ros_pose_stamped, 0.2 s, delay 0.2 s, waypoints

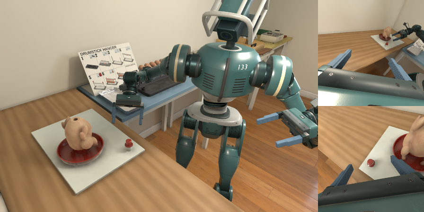R 312 -382 144, 70 18 -69, 26 -97 1, 110. L 370 164 274, 35 -88 -33, -93 -37 -1, 110. Base. Camera 998 -54 693, -82 -22 -52, -28 96 4
right_pose: {position: {x: 0.3123, y: -0.3817, z: 0.1439}, orientation: {x: -0.912, y: -0.121, z: -0.389, w: 0.046}}
right_gripper: {position: 0.1100}
left_pose: {position: {x: 0.3701, y: 0.1639, z: 0.2741}, orientation: {x: 0.672, y: -0.461, z: 0.481, w: 0.324}}
left_gripper: {position: 0.1100}
base: {forward: 0.0000, left: 0.0000, turn_left: 0.000}

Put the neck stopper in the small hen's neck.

right_pose: {position: {x: 0.3202, y: -0.3731, z: 0.1239}, orientation: {x: -0.916, y: -0.130, z: -0.377, w: 0.045}}
left_pose: {position: {x: 0.3702, y: 0.1640, z: 0.2741}, orientation: {x: 0.672, y: -0.461, z: 0.481, w: 0.324}}
base: {forward: 0.0000, left: 0.0002, turn_left: 0.001}
